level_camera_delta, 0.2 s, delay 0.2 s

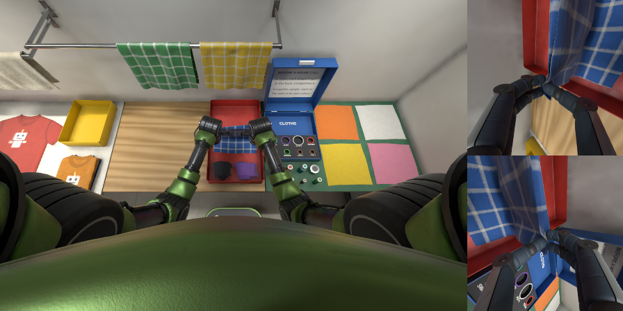R 104 839 480, 1 68 73, 1 -73 68, 0, tips 0 -7 142, 12 10 145, -12 10 145. L -89 839 482, 0 68 73, 0 73 -68, 0, tips 0 6 141, 12 -7 144, -12 -8 145. Base. Head 0 69. Camera 1015, 0 93 36, 100 0 0

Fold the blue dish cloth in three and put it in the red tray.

R501513513499500500500t500511494i500490496m500490496 L501513512t500491496i500508497m500510496 B500500500 E501499
